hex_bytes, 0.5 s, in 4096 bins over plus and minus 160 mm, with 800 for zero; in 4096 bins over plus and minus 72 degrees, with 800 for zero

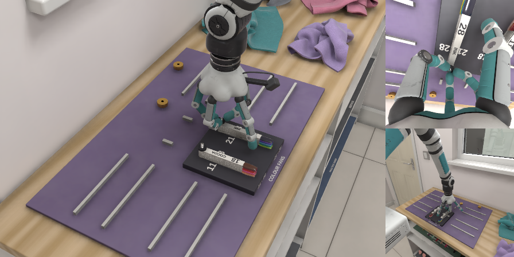R 66 665 766, 0 100 0, -93 0 -38, 12, tips 0 -13 132, 89 -29 145, 9 12 132, -9 12 132, -100 -33 140. Base. Camera 713, 0 67 74, 100 -1 0

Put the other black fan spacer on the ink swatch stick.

7FF7FC823800800800FFF80080E7F68008008007F47FD7FB800800800800800800800800800
